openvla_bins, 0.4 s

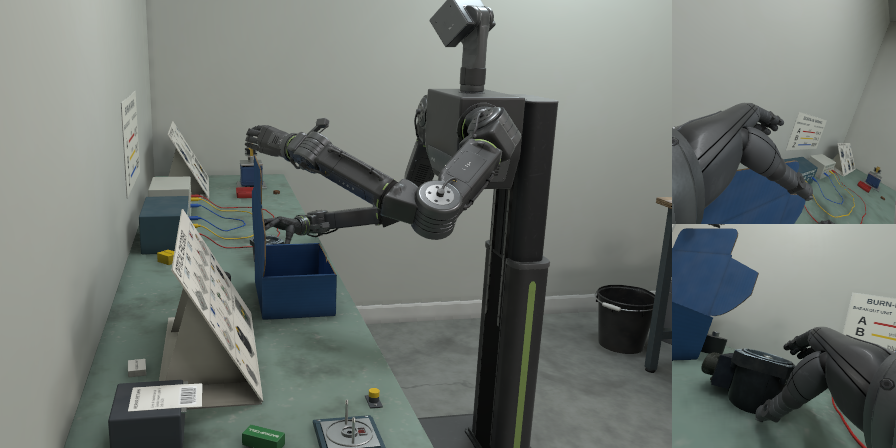R -190 50 2081, -45 71 -54, -65 -68 -35, 81, tips 13 -9 103, 18 88 105, 3 90 105, -10 90 102, -23 87 86. L -153 -201 1667, -13 2 99, 91 41 11, 81, tips 13 10 103, 18 -89 104, 3 -89 105, -11 -90 102, -24 -88 86. Base. Camera 655, 2 -96 -26

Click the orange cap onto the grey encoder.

132 93 123 128 128 128 255 128 128 128 128 128 128 128 128 128 128 128 128 128 128 128 128 128 128 128 128 128 255 128 128 128 128 128 128 128 128 128 128 128 128 128 128 128 128 128 128
